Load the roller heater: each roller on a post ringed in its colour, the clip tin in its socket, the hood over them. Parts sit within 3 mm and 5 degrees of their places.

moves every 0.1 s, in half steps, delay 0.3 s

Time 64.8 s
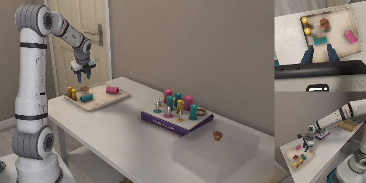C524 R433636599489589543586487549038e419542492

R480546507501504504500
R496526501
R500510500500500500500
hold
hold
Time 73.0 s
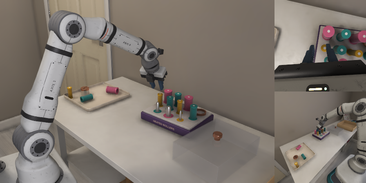C524 R526636568523588542588500452032e444547491

R365500553501468502500
R365500553501466502500
R366500551502466500500
R366502551500466500500
R365500553500466500500
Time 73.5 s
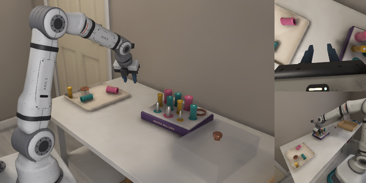C524 R491632582513588546596500473038e431543488

R365500553501466502500
R364500551501466502500
R364498551501466502500
R366500551502466500500
R365500553502470500500
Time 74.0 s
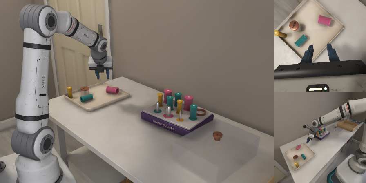C524 R456633596499588548600499502038e423542490

R370508550500472502500
R393534541500480502500
R422562530500486502500
R459568517
R486554507502498500500
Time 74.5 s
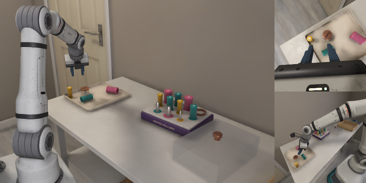C524 R422633609486588546596500529038e417544497

R500530502
hold
hold
hold
R499514504
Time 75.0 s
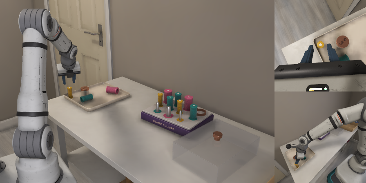C524 R412646613483587546594500535038e415547506

R498532510
R495548513
R494552515
R495544511
R498530508
